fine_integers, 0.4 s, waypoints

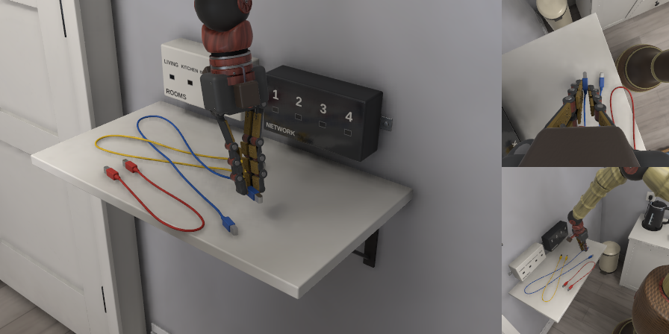R 616 -71 68, -4 -22 -97, -97 23 -1, 11. Camera -1 -715 582, 61 63 -48, 72 -70 0
61608,-7127,6788,18414,-23240,2211,1081

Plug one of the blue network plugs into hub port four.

63412,-7595,8742,20963,-18632,4585,0
